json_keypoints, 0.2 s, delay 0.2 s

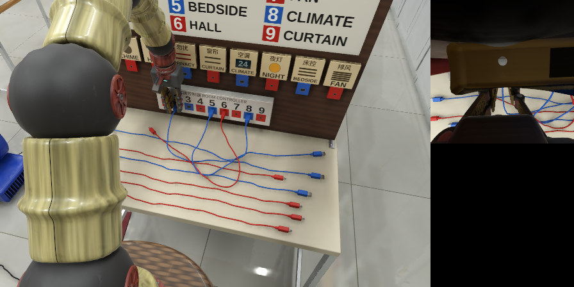R 745 115 101, 12 -1 -99, -8 -100 0, 24. Camera -42 -175 820, 66 12 -74, 17 -99 -1
{"arm": {"points": [730.5, 116.2, 219.7, 746.8, 136.8, 100.6, 743.4, 93.4, 100.6]}}

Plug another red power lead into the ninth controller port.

{"arm": {"points": [729.8, 116.0, 224.7, 744.9, 136.0, 105.3, 741.5, 93.0, 105.6]}}
